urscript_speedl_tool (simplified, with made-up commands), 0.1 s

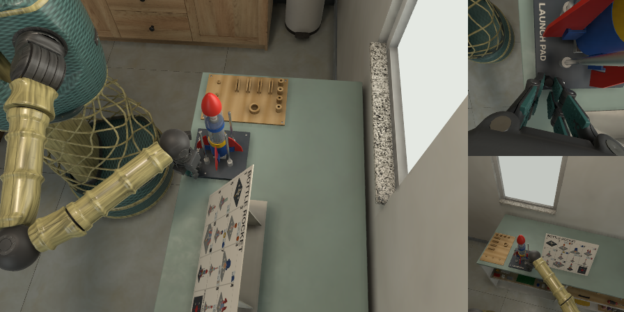R -208 1195 588, 7 99 14, 91 -1 -41, 17. Base. Camera 1236, -5 88 47, 100 6 0

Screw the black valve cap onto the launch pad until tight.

speedl(in_tool([0.003, -0.022, 0.000, -0.27, 0.06, 1.71]), a=5)
rq_move(227)
set_base([0.000, 0.000, 0.00])
